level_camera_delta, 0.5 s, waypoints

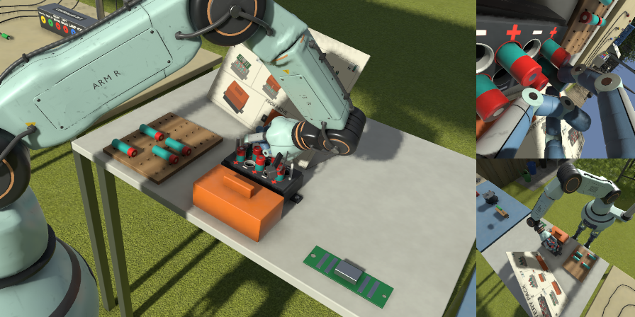R 69 578 829, -60 56 57, -39 -83 40, 22, tips 0 28 101, 14 3 144, -15 4 144. Base. Camera 662, 4 60 80, 100 -6 0

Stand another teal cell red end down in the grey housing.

R500501500501500498510i507504499m493504499 B500500500
